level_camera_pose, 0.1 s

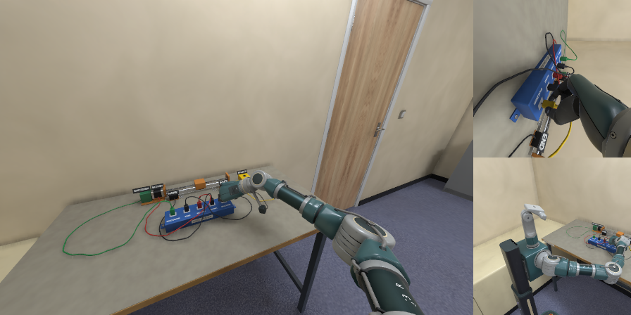R -60 452 597, -33 66 68, -91 -2 -42, 4, tips 13 33 123, 16 59 125, 7 45 62, -10 43 56, -22 42 51. Base. Head -17 23. Camera 520, 0 39 92, 100 0 0
R485613399467566568409498458004t500500500i500500500m500500500r500500500l500500500 B500500500 E500500

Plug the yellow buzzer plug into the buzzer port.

R486617399465567566410494458000t506532485i506468483 E500499
